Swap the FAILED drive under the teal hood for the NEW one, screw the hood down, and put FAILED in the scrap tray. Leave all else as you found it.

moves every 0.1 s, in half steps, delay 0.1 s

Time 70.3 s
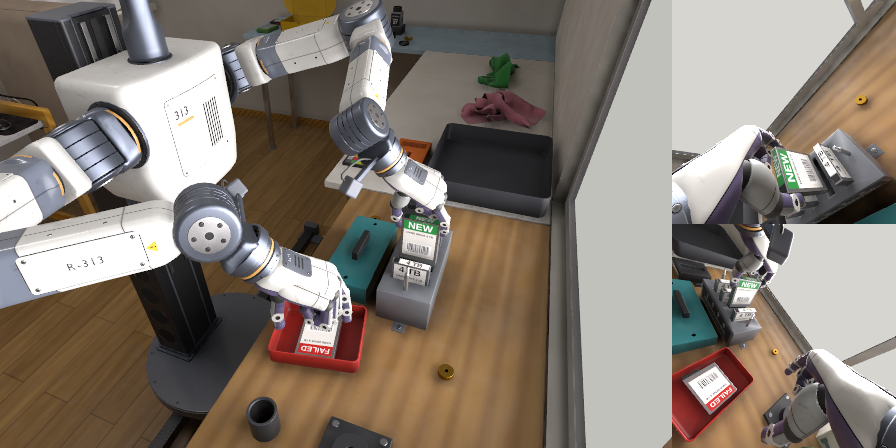C538 R487618349500600500599500510054t515499625i515594626m506544574r490540566l479539559e384571320 L533621403510597524407500537042t515490625i516411626m506455562r490457556l478458551e512557483

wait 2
L500502500503500500500
L498504501
L498510501503498500500
L497512502
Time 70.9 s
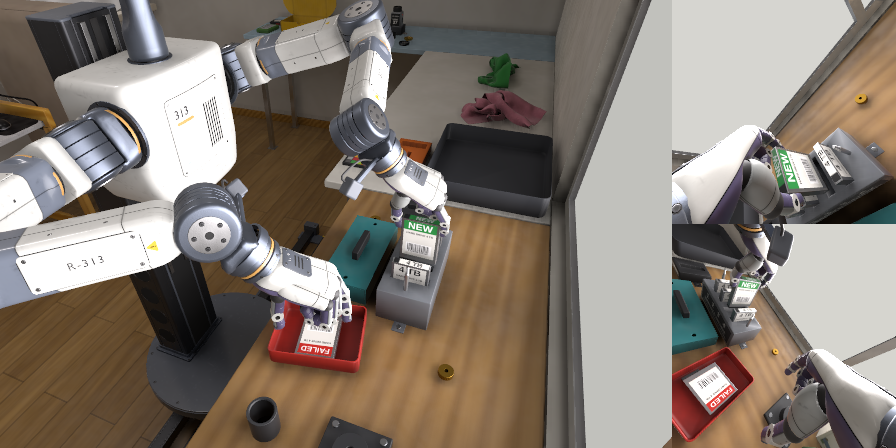C538 R487619350500600500599500510054t515499625i515594626m506544574r490540566l479539559e384571320 L533621403510596525407500537042t515490625i516411626m506455562r490457556l478458551e512557482

L498516501501498502500
L498520501
L500520500
L500516500
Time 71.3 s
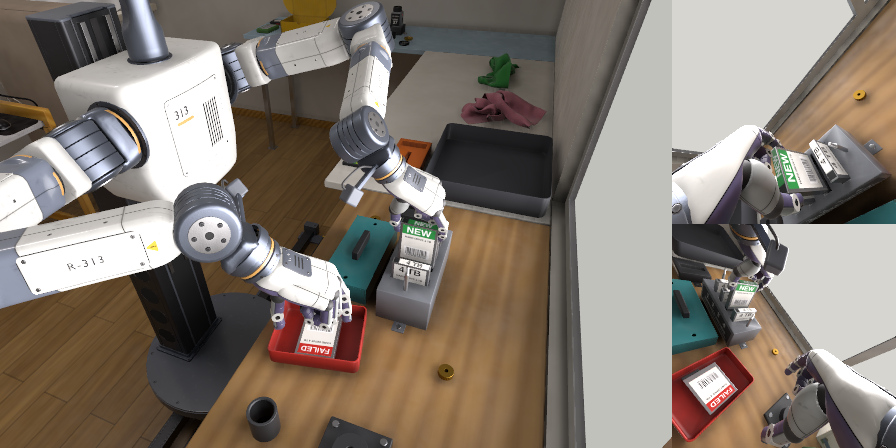C538 R487619350500600500599500510054t515499625i515594626m506544574r490540566l479539559e384571320 L533626404509596526407499536042t515490625i516411626m506455562r490457556l478458551e513560482

L500508500
L500504500
hold
hold
